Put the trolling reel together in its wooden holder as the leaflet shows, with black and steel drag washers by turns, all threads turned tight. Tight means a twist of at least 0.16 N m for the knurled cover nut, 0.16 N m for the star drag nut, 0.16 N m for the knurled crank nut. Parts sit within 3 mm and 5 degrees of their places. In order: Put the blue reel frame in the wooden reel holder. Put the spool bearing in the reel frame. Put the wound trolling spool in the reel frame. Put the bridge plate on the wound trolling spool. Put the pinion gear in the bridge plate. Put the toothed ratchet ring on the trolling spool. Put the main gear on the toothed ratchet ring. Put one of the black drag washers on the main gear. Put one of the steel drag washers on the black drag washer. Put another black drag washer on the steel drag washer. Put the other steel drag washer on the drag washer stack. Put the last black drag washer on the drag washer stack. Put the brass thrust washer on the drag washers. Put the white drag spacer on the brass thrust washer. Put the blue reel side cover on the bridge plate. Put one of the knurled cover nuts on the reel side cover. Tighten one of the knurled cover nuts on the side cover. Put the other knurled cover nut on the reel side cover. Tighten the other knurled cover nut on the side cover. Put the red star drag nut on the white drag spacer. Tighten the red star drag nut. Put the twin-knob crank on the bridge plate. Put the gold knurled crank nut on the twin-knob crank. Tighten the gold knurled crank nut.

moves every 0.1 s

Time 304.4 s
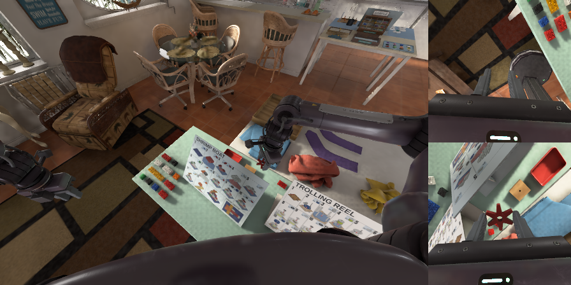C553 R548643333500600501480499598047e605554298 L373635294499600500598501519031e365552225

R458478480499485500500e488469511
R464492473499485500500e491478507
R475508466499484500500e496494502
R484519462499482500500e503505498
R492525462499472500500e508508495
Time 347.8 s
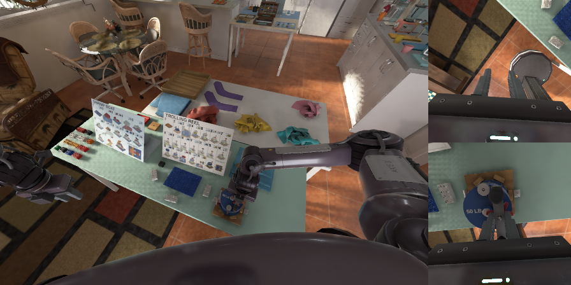C553 R527674303500600500592500461017e596576301 L377636291500600500598500520031e369551220

R501503499
R501502499
hold
R501500499
hold
R501500499500500500510
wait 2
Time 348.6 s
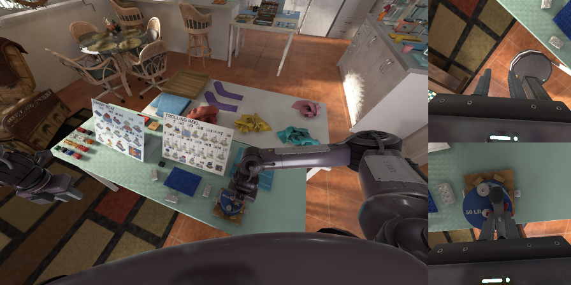C553 R528675303500600500592500461021e596577300 L377636291500600500598500520031e370551220

hold
hold
hold
R501499499
R501493499
R501486500
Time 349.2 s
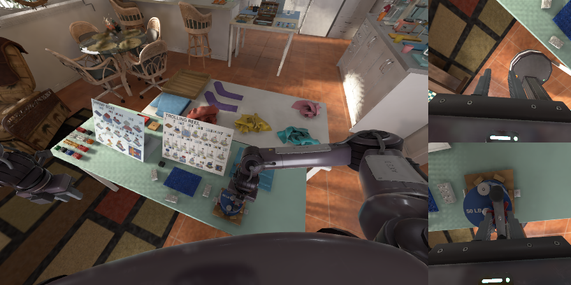C553 R527673303500600500592500461027e596576300 L377636291500600500598500520031e369551220

R501479500
R502474499500498500506
R510474502500491500500
R520478506500482500500
R534489511500475500500
